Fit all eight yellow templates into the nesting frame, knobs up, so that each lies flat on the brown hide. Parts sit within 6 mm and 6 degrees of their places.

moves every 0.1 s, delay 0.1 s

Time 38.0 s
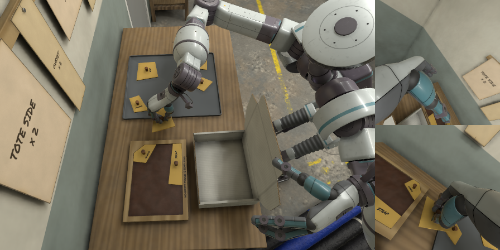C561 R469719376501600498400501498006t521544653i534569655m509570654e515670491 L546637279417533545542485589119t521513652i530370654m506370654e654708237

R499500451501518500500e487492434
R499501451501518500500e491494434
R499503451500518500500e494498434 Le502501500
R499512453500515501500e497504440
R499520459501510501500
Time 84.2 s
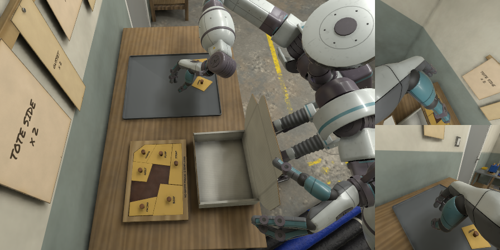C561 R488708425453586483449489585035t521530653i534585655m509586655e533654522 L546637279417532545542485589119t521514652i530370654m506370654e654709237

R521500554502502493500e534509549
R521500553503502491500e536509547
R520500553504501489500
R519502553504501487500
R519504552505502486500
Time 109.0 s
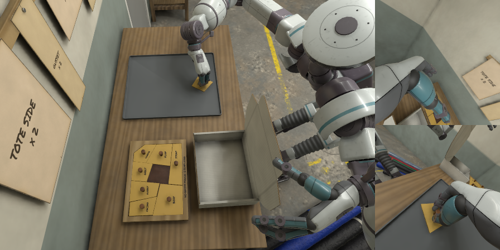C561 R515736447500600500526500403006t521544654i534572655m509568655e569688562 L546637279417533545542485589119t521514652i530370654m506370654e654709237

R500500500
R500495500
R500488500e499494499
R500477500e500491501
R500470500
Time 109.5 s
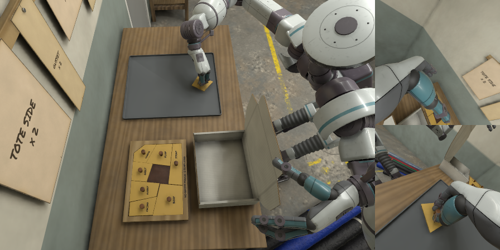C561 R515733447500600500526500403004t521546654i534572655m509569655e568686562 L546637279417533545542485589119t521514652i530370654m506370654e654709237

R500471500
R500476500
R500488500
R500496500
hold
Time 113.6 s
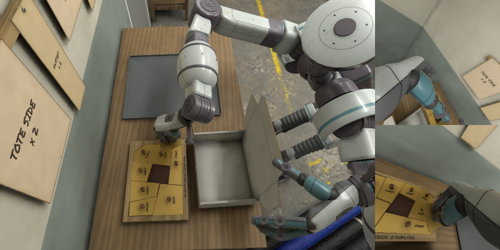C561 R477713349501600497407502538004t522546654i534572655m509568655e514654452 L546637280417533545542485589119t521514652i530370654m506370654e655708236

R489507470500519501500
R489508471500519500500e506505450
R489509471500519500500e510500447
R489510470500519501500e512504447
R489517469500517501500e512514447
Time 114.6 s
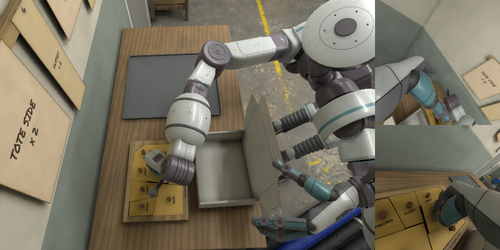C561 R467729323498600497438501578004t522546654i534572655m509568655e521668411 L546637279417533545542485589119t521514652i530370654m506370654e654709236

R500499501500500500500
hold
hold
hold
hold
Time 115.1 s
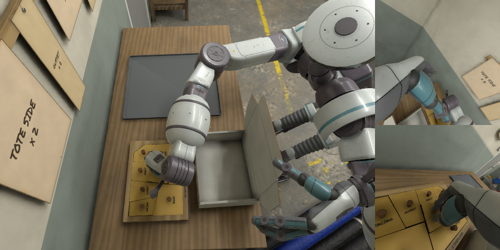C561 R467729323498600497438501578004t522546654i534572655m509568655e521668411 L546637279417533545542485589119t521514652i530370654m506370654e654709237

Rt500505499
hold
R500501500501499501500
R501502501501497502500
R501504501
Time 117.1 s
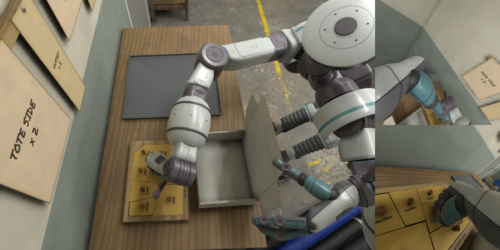C561 R467733324497600498436499577006t522544654i534573655m509568655e520669412 L546637279417533545542485589119t521514652i530370654m506370654e654709237

R500498500m500502500
R500498500t500495500i499505500m500506500
Rt500493499i499507499m500510499
R500499500t500492499i500509499m500511499
Rt500491500i500509500m500511500
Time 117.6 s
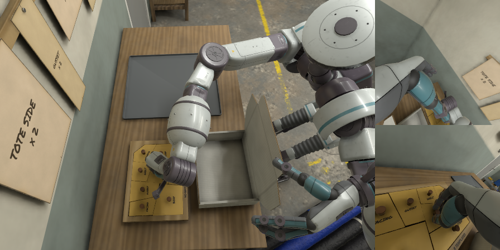C561 R467732324497600498436499577022t521537653i533580655m509578654e520669412 L546637279417533545542485589119t521514652i530370654m506370654e654709237

Rt500493500i500506500
Ri500502500
hold
hold
R500492500t500499500m500501500
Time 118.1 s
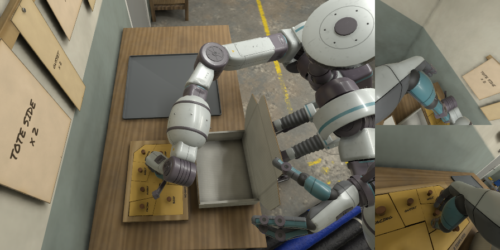C561 R467732324497600498436499577035t521530653i534586655m509585655e520669412 L546637279417533545542485589119t521514652i530370654m506370654e654709237

R500482500t500496500i500504500m500504500
R501469502499500502500t500493500i500507500m500507500
R502460505496500505500m500506500e499476514
R504454512493500509500e496470531
R506453521490500512500e493469544
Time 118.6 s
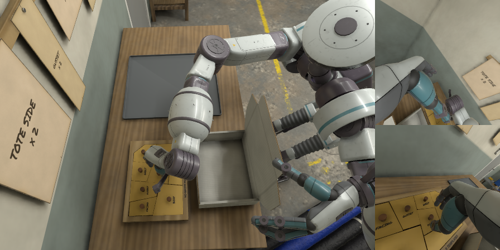C561 R468715326489599493436499576048t521524653i534592655m509592655e520659419 L546637279417532545542485589119t521514652i530370654m506370654e654709237

R509458530489501513500e492473555
R511464537488501514500
R513472542488500513500
R513479543490500512500e496490561
R510485536492500509500e500490548
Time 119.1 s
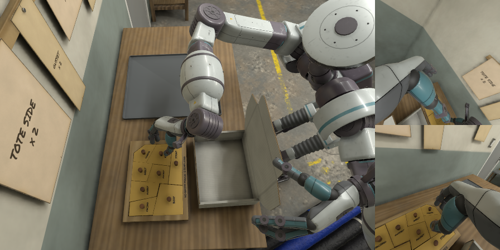C561 R473697344466590473436499577049t521524653i534593655m509593655e516649450 L546637280417532545543485589119t521514652i530370654m506370654e654709237

R508490526495500506500e501494533
R504495514
hold
hold
hold
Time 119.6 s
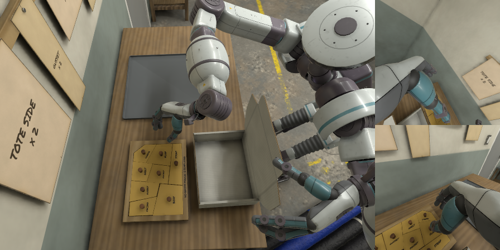C561 R475694351461586468436499577049t521524653i534593655m509593655e516647459 L546637279417532545542485589119t521514652i530370654m506370654e654709237

hold
hold
hold
hold
hold
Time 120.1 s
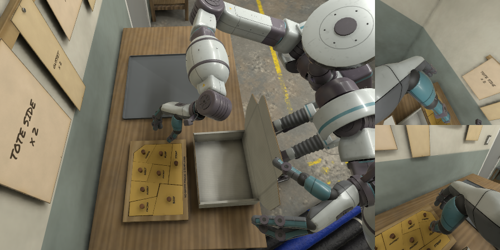C561 R475694351461587469436499577049t521524653i534593655m509593655e516647459 L546637279417533545542485589119t521514652i530370654m506370654e654709237

hold
hold
hold
hold
hold
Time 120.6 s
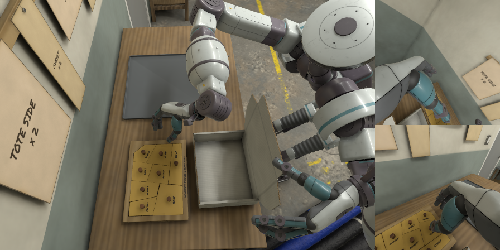C561 R475694351461587469436499577049t521524653i534593655m509593655e516647459 L546637279417533545542485589119t521514652i530370654m506370654e654709237

done
